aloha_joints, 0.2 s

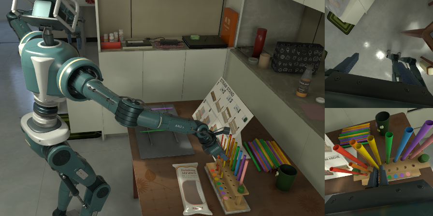R joints 47 92 -72 74 84 -28 21, 430 -716 921, 56 -32 -76, -49 -87 0, 5. L joints 1 103 9 110 106 -95 21, 353 441 1096, 0 0 -100, 0 -100 0, 110. Torso joints 424. Base. Camera -463 -1267 1766, 58 63 -52, 75 -66 4
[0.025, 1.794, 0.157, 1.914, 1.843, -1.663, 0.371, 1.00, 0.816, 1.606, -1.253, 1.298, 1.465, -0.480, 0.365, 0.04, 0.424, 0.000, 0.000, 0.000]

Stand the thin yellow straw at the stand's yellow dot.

[0.026, 1.793, 0.156, 1.914, 1.843, -1.664, 0.371, 1.00, 0.785, 1.577, -1.277, 1.269, 1.455, -0.426, 0.383, 0.00, 0.424, 0.000, 0.000, 0.000]
